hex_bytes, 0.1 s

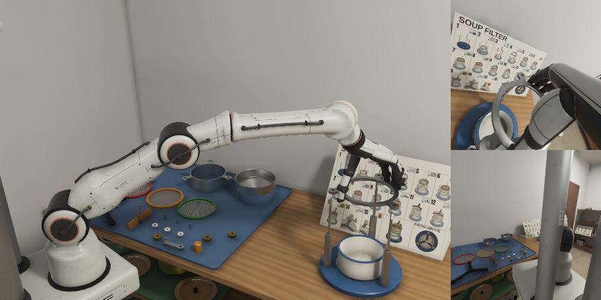R 380 746 1286, 1 100 0, 88 -1 47, 136, tips 22 -25 171, 30 156 172, 5 157 176, -18 152 172, -40 147 146. Base. Camera 1036, -2 42 91, 100 4 0

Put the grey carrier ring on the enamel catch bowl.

7F37E081A80281F801000800800800800800800800800800800800800800800800800800800
